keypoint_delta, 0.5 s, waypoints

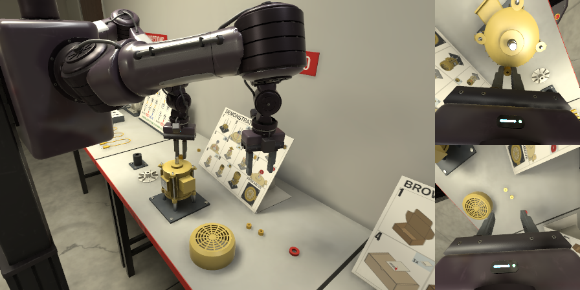R 131 394 661, 0 100 0, 96 0 26, 56. L -128 460 866, 0 100 0, -100 0 8, 16. Base. Camera 635, 1 43 90, 100 -2 0

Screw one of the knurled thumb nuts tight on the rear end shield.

R500500500 L499500499531500515472499483 B500500500
